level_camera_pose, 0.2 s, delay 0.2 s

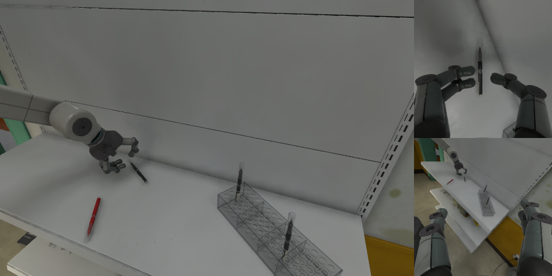R 179 154 -74, -24 35 91, 88 -32 35, 126, tips 0 -75 146, 12 74 147, -12 74 147. L -255 466 608, 26 85 47, 72 -49 49, 24, tips 0 21 130, 12 -20 131, -12 -20 131. Camera 523, 0 53 85, 100 0 0
R545538231476535591588468535126t500500500i500500500m500500500 L436617402526585547572451549024t500500500i500500500m500500500

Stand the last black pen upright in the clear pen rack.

R545539231 L439622406512597522577477559024m500500499
